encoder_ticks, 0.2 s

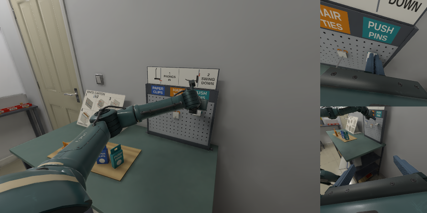R joints -4 47 32 119 -66 78 -60, 388 -293 250, 44 85 -28, 89 -38 26, 110. L joints 86 45 -75 86 32 -65 62, 702 307 294, 88 22 -43, 25 -97 0, 3. Torso joints 402. Base. Head 39 21. Camera 101 59 529, 72 59 -36, 64 -77 0
2002,2582,2417,3400,1300,2940,1366,110,3022,2561,1195,3027,2408,1312,2752,3,402,0,0,2048,2497,2286

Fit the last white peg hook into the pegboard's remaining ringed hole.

2001,2581,2416,3400,1299,2940,1365,110,2978,2589,1174,3087,2260,1349,2863,0,403,0,0,2048,2496,2286
